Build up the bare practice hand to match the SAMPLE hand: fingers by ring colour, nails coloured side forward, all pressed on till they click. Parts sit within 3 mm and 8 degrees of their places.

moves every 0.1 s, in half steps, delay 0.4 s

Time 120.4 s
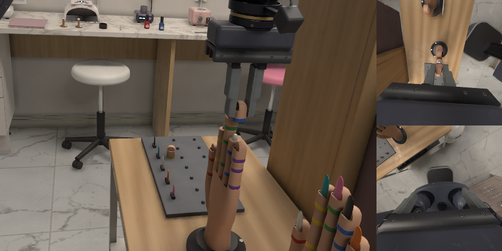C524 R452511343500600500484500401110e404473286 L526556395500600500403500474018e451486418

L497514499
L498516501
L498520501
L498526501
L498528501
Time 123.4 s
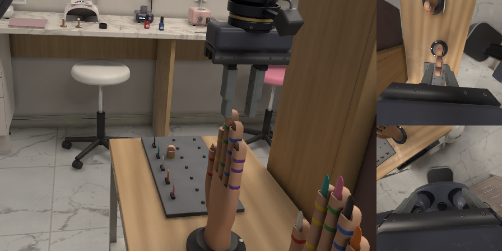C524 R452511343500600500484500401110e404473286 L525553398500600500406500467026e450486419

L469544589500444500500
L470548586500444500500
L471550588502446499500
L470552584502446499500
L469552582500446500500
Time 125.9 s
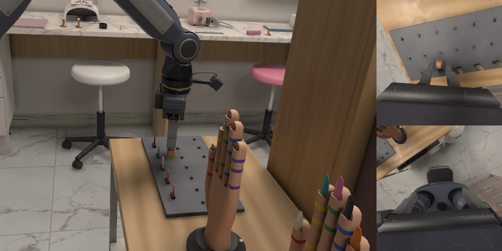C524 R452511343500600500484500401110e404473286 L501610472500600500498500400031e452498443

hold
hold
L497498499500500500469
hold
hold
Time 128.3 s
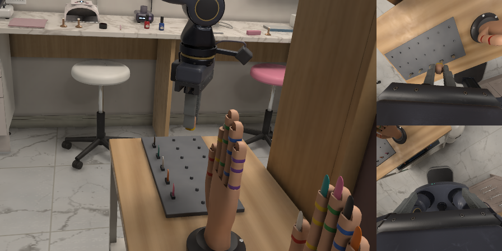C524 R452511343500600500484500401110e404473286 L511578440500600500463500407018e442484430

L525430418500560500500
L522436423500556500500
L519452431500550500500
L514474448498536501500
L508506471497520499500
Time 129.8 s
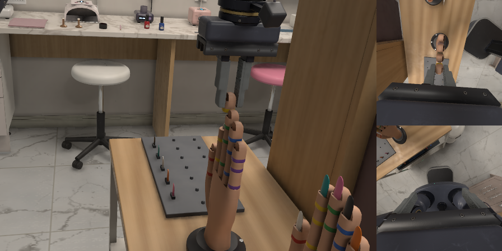C524 R452511343500600500484500401110e404473286 L523557406500600500404500474018e447485423

L497516499
L498516501
L498520501
L498526501
L498528501
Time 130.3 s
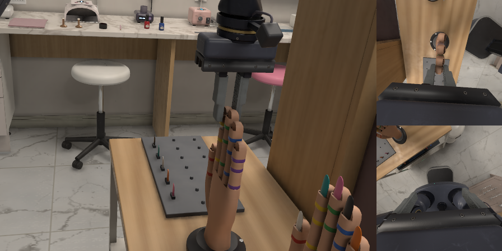C524 R452511343500600500484500401110e404473286 L523562406500600500404500473018e448486423

hold
hold
L498514501
L498504501
L498498501
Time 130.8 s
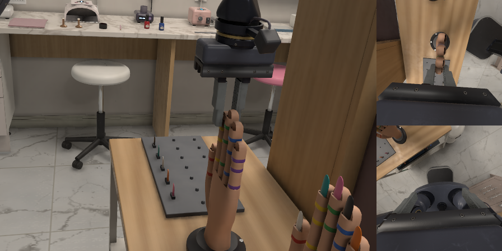C524 R452512343500600500484500401110e404473286 L523563406501600500404501473018e449486423

L498494501
hold
hold
L497498499
L497498499500500500500
hold
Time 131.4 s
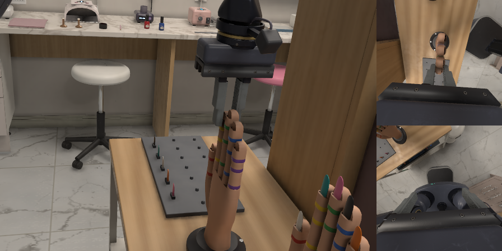C524 R452511343500600500484500401110e404474286 L523563406499600500404499474018e449486423

hold
L497498499500500500510
L497498499500500500508
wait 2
L498488501
L498460501502500499500
L492446507502500499489
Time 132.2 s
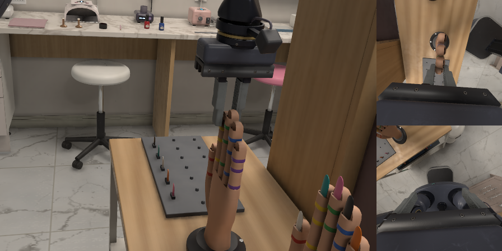C524 R452511343500600500484500401110e404473286 L523563406499600500404499474028e449486423

L483468528
L473500553
L463530572
L456548583
L458554582499500498500
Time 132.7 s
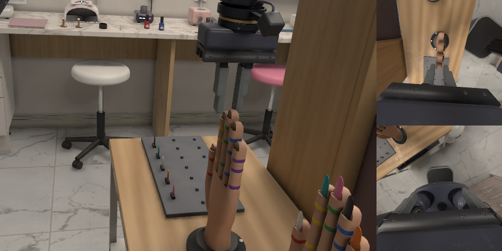C524 R452511343500600500484500401110e404473286 L522556407500600501404500474015e446484424

L457558580
L459560578
L459564578
L462566574
L463572572
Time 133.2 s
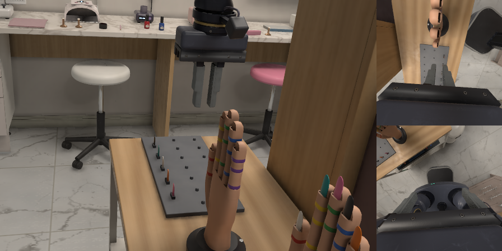C524 R452511343500600500484500401110e404473286 L512566428500600500404500473015e437482431

L466574564
L468578557
L476580543
L484574532
L490560514
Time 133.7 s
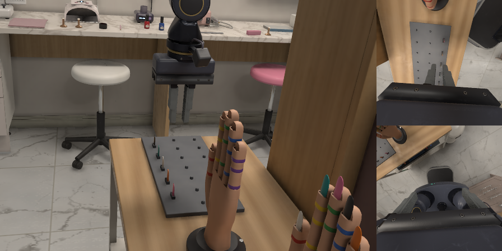C524 R452511343500600500484500401110e404473286 L502586448500600500404500473015e437485437

L493540505
L497516499
L497502499
hold
hold
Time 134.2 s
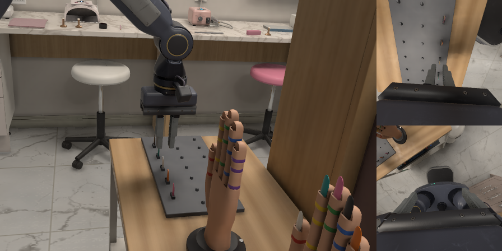C524 R452511344500600500484500401110e404473286 L497605457500600500404500474015e444491442

L497508499
L497518497
L497520497
L497516499
L499510498
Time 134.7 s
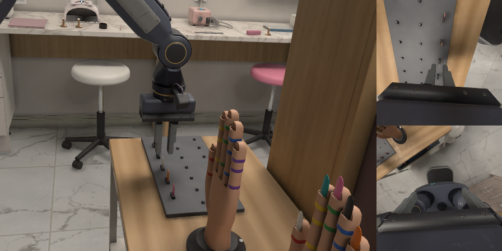C524 R452511343500600500484500401110e404473286 L497608457500600500404500473015e445492442

L499504498
hold
L497498499
L497498499500500500485
hold
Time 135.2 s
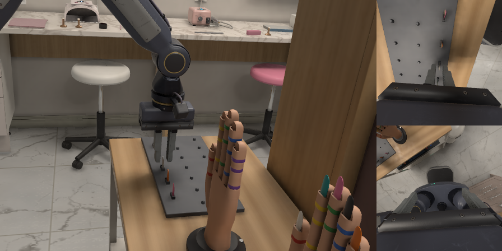C524 R452511343500600500484500401110e404473286 L497611457500600500404500473015e447494443

hold
hold
hold
hold
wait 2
L501472491
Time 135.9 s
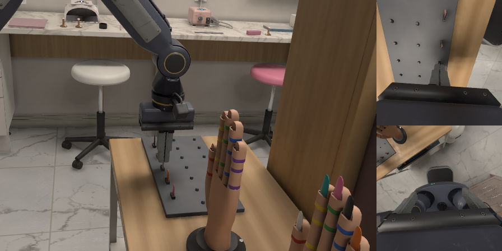C524 R452511343500600500484500401110e404473286 L497611457500600500404500473001e447494443

L507442480
L516424462
L523422448
L528422443
L527422441
L526420439
L528422438
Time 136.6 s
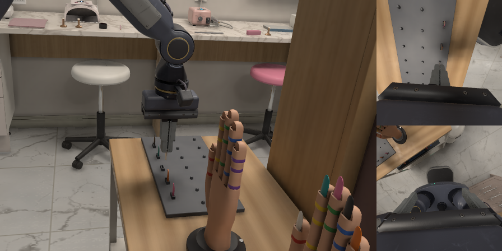C524 R452511343500600500484500401110e404473286 L500599452500600500404500474001e442488438

L530422437
L528424438
L527426436
L527428436
L528430438
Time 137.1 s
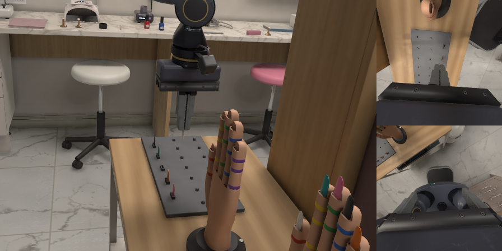C524 R452511343500600500484500401110e404473286 L509576434500600501404500473001e438483432

L528438443
L521462454
L512494470
L505528485
L500550494
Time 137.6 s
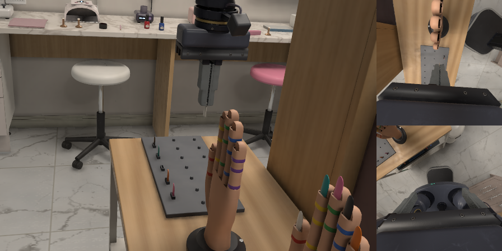C524 R452511343500600500484500401110e404473286 L517557417500600500404500473001e441483427

L497554499
L498542501
L498524501
hold
hold
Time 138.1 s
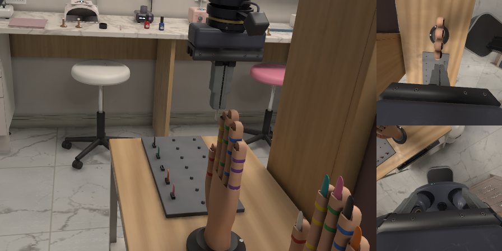C524 R452511343500600500484500401110e404473286 L519563413500600500404500473001e445484425

hold
L495508498
L495518498
L496520500
L497518499
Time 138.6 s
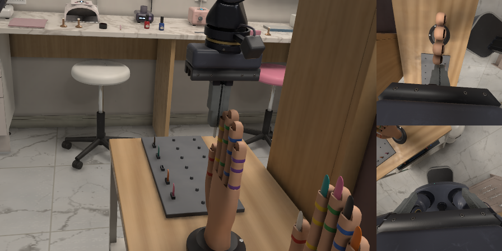C524 R452511343500600500484500401110e404473286 L519567413500600500404500473001e446485426

L500512500
L503508501
L500506500
L497506499
L497506499
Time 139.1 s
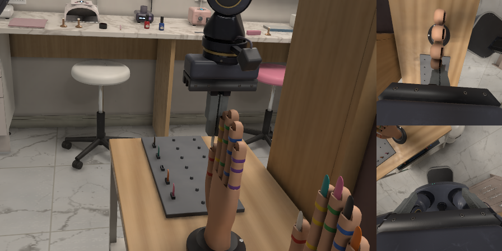C524 R452511343500600500484500401110e404473286 L519572413500600500404500473001e447486426

L497506499
hold
hold
L497498499
hold
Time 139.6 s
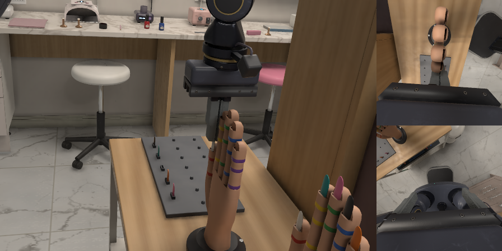C524 R452511343500600500484500401110e404473286 L519574413500600500404500473001e448486426

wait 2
L497506499497502499500
L497512499
L497516499
L497522499
L497522499
L497520499
L497512499
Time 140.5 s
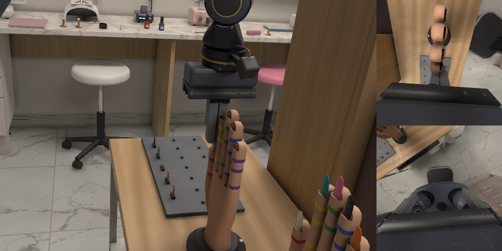C524 R452511343500600500484500401110e404473286 L519575413501600499403501474001e448486426

L497504499
L499498498
L497496499
L497494497
hold
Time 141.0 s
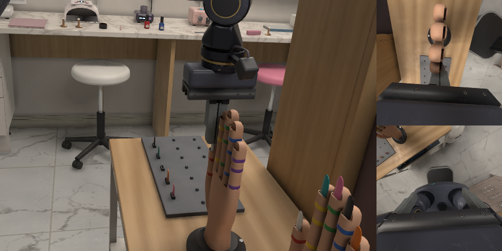C524 R452512343500600500484500401110e404473286 L519575413501600500403501474001e448486426

hold
L497498499
hold
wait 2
L497498499500500500510
hold
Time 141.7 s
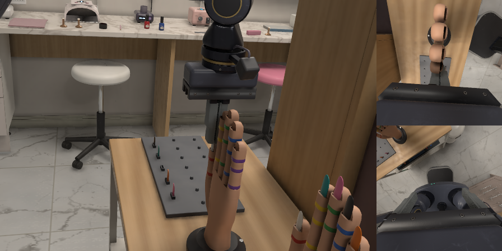C524 R452511343500600500484500401110e404473286 L519575413501600499403500474001e447486426

hold
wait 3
L497488499
L497462499
L497450503
L489470515
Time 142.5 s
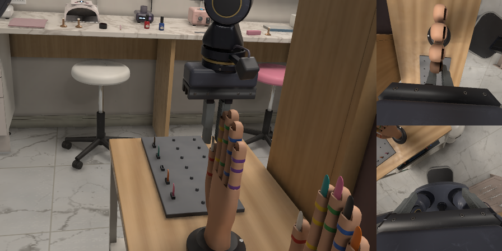C524 R452511343500600500484500401110e404473286 L519575413500600499403500474011e447486426

L478504532501498502504
L468540552
L462566563
L458576565
L461574562
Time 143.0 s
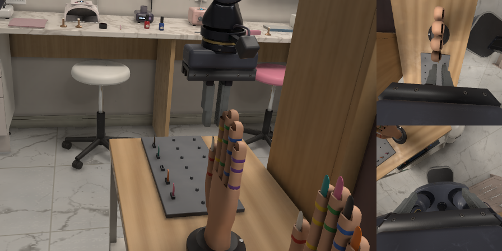C524 R452511343500600500484500401110e404473286 L517569417500600499404500474011e444484427

L459578562
L462578559
L467572553
L473564542
L480552527
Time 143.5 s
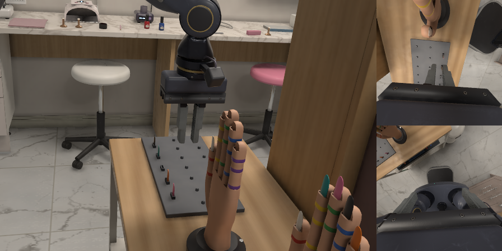C524 R452511343500600500484500401110e404473286 L507589434500600499404500473015e442486433

L490536512
L495516504
L497504499
hold
hold
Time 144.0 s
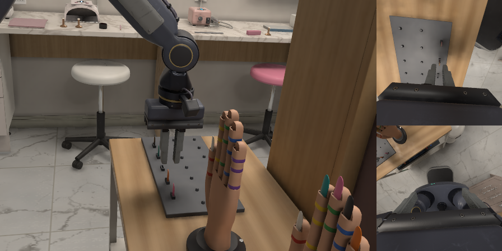C524 R452511343500600500484500401110e404473286 L501606444500600499404500473015e446491438

L499508496502500499500
L497518497
L497518497
L497514499
L497510499
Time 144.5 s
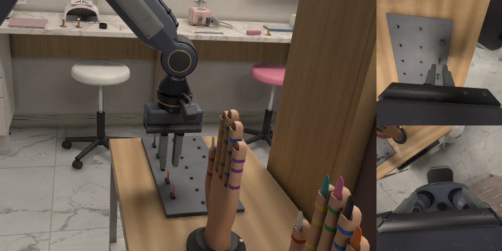C524 R452511343500600500484500401110e404473286 L501607444500600500404500473015e447491438

L498504501
hold
hold
L499498498500500500485
hold
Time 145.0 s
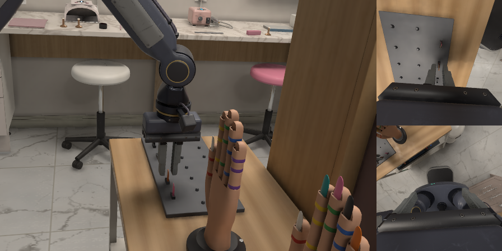C524 R452511343500600500484500401110e404473286 L500611444500600500404500473015e450493438

hold
hold
hold
hold
L497464499
L499428496
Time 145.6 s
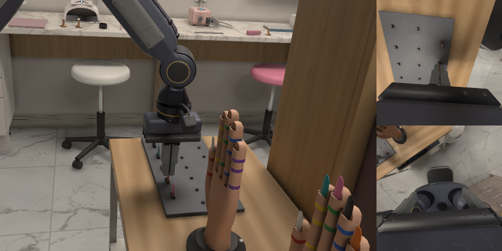C524 R452511343500600500484500401110e404473286 L501611444500600500404500473001e450493439

L501404491
L503396486
L509390478
L511394468
L516398458
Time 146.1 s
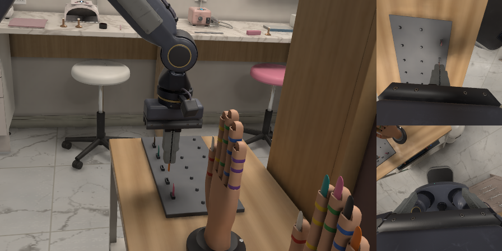C524 R452511343500600500484500401110e404473286 L501596443500600500404500473001e443488437

L520406452
L525410441
L528416432
L529426425
L534432419
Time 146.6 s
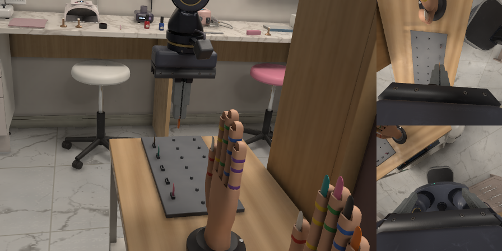C524 R452511343500600500484500401110e404473286 L505571434500600500404500473001e433481432

L538444413
L539452406
L541466404
L539478406
L536498414
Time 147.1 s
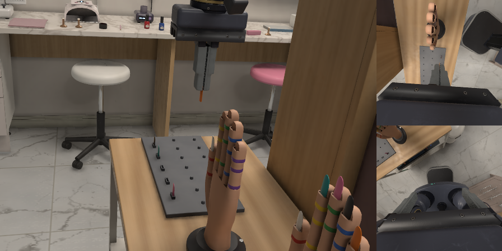C524 R452511343500600500484500401110e404473286 L516550411500600500404500473001e438481427

L530518431
L517534459499500498500
L504538488
L496524500
L496508501
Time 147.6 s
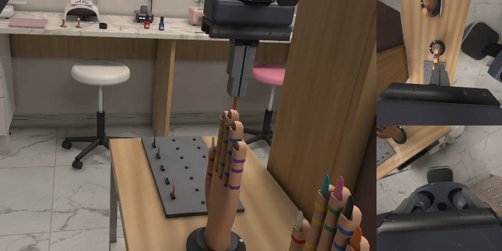C524 R452512343500600500484500401110e404473286 L526549389500600500404500473001e452486416

hold
hold
L497508499
L496518500
L496522500
L498518501
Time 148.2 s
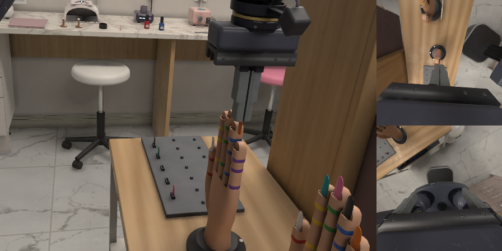C524 R452511343500600500484500401110e404473286 L526554389500600500404500473001e453487416

L500512500
L501508502
L500508500
L499508498
L497508499
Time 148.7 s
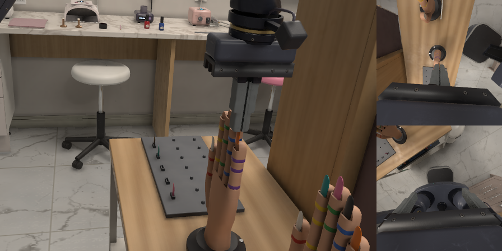C524 R452511343500600500484500401110e404473286 L526559389500600500404500473001e453487416

hold
L498502501
L497500499
hold
hold
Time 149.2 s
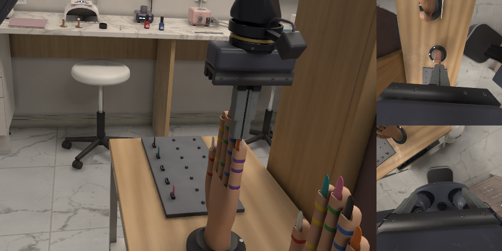C524 R452512343500600500484500401110e404473286 L526561389500600500404500473001e454488416

L497504499500502500500
L497512499
L497516499
L498522501
L500522500
L500520500
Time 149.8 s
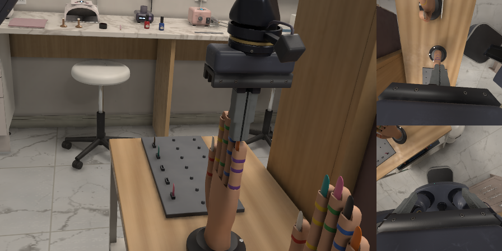C524 R452511343500600500484500401110e404473286 L526561389500600500403500474001e454488416

L500512500
L500504500
L497498499
L497494499
hold
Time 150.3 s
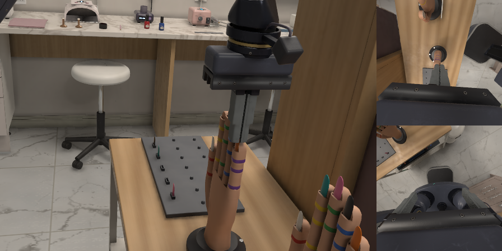C524 R452512343500600500484500401110e404473286 L526562389501600500403501474001e454488416

hold
hold
L497494499500500500510
hold
hold
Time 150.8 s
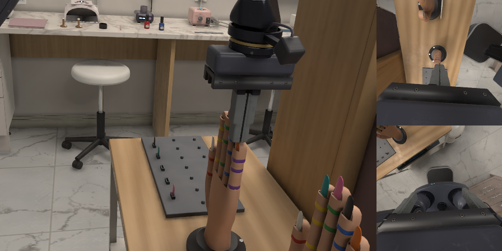C524 R452511343500600500484500401110e404473286 L526562389500600500403500474001e454488416

hold
hold
hold
L498482501500500500504
L498452501
L493438515
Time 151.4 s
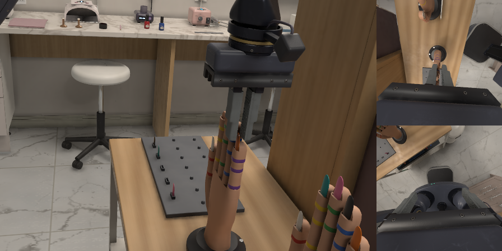C524 R452511343500600500484500401110e404473286 L526561389500600500403500474011e454488416

L480452544
L472478573
L465506590
L463526595
L461536596
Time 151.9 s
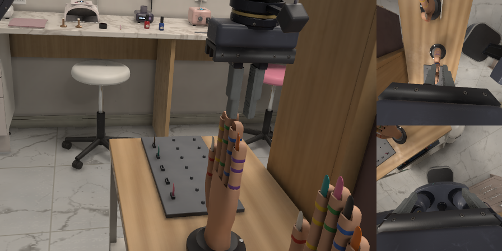C524 R452511343500600500484500401110e404473286 L524551393500600500403500474015e450486418

L461542596
L464544591
L464546593
L464548591
L464552591
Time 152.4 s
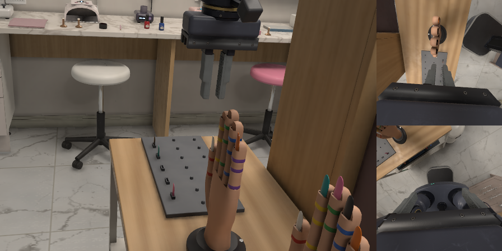C524 R452511343500600500484500401110e404473286 L515558418500600500403500474015e439482428

L465552588
L466552585499500498500
L466554585
L466556585
L466558585
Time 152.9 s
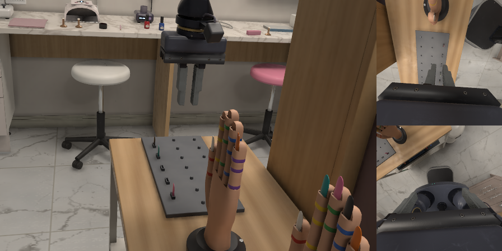C524 R452511343500600500484500401110e404473286 L505572443500600500403500474015e434482434

L465560584
L466562581
L469560576
L473558570
L479554553
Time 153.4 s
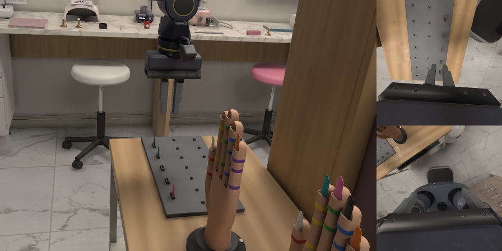C524 R452511343500600500484500401110e404473286 L496588467500600499403500474015e436487441

L487548528
L492534512
hold
L497500499
hold
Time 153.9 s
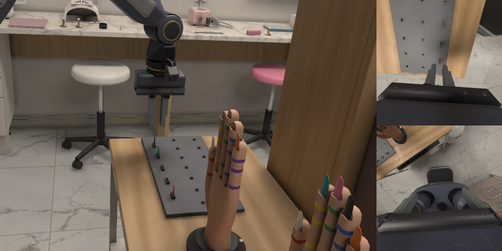C524 R452511344500600500484500401110e404473286 L490604483500600499403500474015e441495450

hold
L499508498500498500500
L497518497
L497520497
L497514499502500499500
L498508501
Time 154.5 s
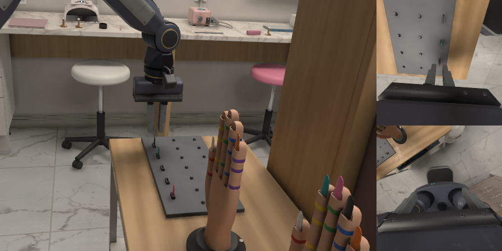C524 R452511343500600500484500401110e404473286 L490607484500600500404500474015e442496451

L499504498
L499502498
hold
hold
L497498499500500500485
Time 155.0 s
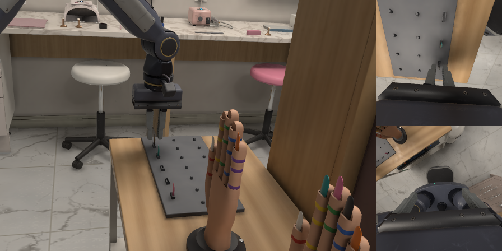C524 R452511343500600500484500401110e404473286 L490611484500600500404500473015e443498452

hold
hold
hold
hold
hold
hold
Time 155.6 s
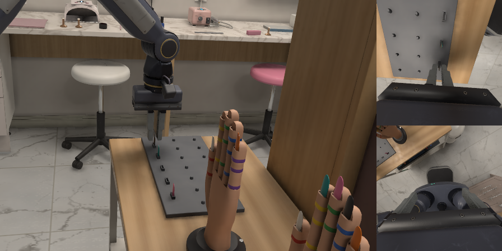C524 R452511343500600500484500401110e404473286 L490612484500600500404500473001e443498452

hold
L502472489
L507444474
L518430451
L522432434
L526434426
L525434424
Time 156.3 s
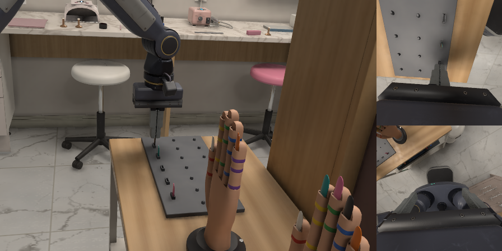C524 R452511344500600500484500401110e404473286 L491606481500600500404500473001e441495449

L526436422
L528436421
L528436421
L526436422
L528438421
